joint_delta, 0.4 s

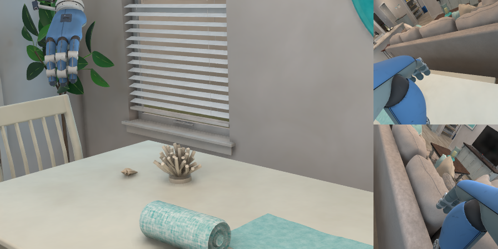R joints 125 -1 54 104 77 55 -71, 629 103 294, 0 0 -100, 100 0 0, 154, tips 26 -17 196, 37 167 199, 7 168 200, -22 168 194. L joints 147 27 -96 114 -104 80 42, 180 796 393, 1 0 -100, -100 -5 -1, 154, tips 26 46 175, 37 -196 177, 7 -196 178, -22 -198 172. Torso joints 340. Camera 2025 1189 678, -97 -1 -23, 0 100 -4

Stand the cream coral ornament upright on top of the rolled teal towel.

R499500500499500500500500 L511550489488575471542500t500500500i500500500m500500500r500500501
